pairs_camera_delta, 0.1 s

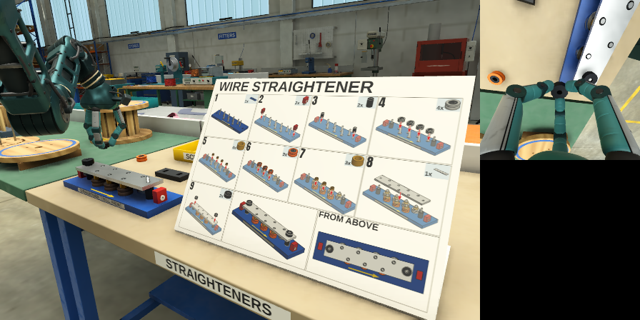R -378 -49 916, -2 97 23, -81 12 -57, 23, tips 0 -20 152, 16 9 152, -18 10 152. Base. Camera 295, -5 -96 -28

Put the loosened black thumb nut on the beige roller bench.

position x=-2 y=-11 z=+39 rotation rx=+0.1 ry=+0.2 rz=+0.3 grip=-15 thumb thumb_x=+0 thumb_y=+15 thumb_z=-7 index index_x=-20 index_y=-10 index_z=-11 middle middle_x=+21 middle_y=-10 middle_z=-12 | base forward=+0 left=+0 turn_left=+0.0
